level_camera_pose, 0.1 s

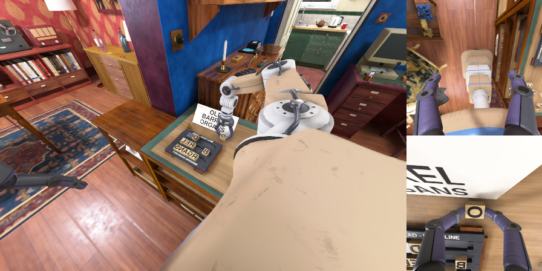R 120 575 567, -1 100 0, 86 0 -51, 33, tips 0 -24 147, 0 26 147. L -296 271 63, 0 100 0, 53 0 85, 126, tips 0 75 146, 0 -74 147. Base. Head -58 45. Camera 610, 0 71 70, 100 0 0
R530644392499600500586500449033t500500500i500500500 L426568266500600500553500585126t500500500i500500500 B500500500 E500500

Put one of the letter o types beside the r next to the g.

R530644392500600500586500449016t500513495i500480493
